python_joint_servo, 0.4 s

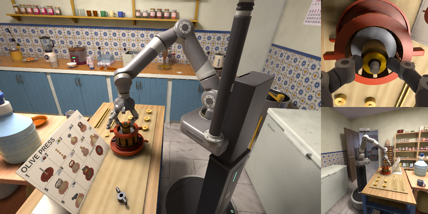R joints -5 35 58 113 -55 61 10, 376 384 193, 2 2 -100, 56 83 3, 35, tips 0 -30 176, 30 95 176, 0 28 178, -30 94 176. Torso joints 808. Base. Camera -355 738 758, 66 -56 -49, -63 -77 3
arm.servo_j([-0.082, 0.608, 1.006, 1.964, -0.957, 1.066, 0.174])
arm.gripper.move(0.035)
arm.move_thumb(0.000, -0.030, 0.176)
arm.move_index(0.030, 0.095, 0.176)
arm.move_middle(0.000, 0.028, 0.178)
arm.move_ring(-0.030, 0.094, 0.176)
torso.move(0.808)
base.move(0.000, 0.000, 0.000)

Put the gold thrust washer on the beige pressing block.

arm.servo_j([-0.090, 0.585, 1.029, 1.956, -0.938, 1.096, 0.150])
arm.gripper.move(0.046)
arm.move_thumb(0.000, -0.036, 0.176)
arm.move_index(0.030, 0.108, 0.170)
arm.move_middle(0.000, 0.033, 0.178)
arm.move_ring(-0.030, 0.107, 0.170)
